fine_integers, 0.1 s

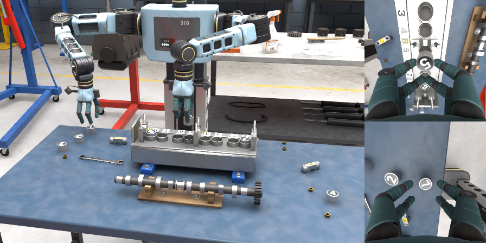R 352 -327 871, 0 0 -100, -100 1 0, 44, tips 19 -30 131, 19 30 131, -19 30 131, -19 -30 131. L 535 101 988, 0 -1 -100, 100 0 0, 29, tips 19 23 130, 19 -23 131, -19 -7 126, -19 7 126. Base. Camera 1732 320 1516, -90 -17 -41, -18 98 -1
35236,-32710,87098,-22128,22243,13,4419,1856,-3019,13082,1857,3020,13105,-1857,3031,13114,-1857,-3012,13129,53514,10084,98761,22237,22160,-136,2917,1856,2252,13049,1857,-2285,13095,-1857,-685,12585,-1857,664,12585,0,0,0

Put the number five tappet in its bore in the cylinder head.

35229,-32720,87098,-22133,22246,2,4420,1856,-2999,13079,1857,2986,13100,-1857,3035,13127,-1857,-3041,13057,53518,10067,98407,22235,22158,-133,1426,1856,1023,12681,1857,-297,12398,-1857,-389,12440,-1857,440,12492,2,0,0
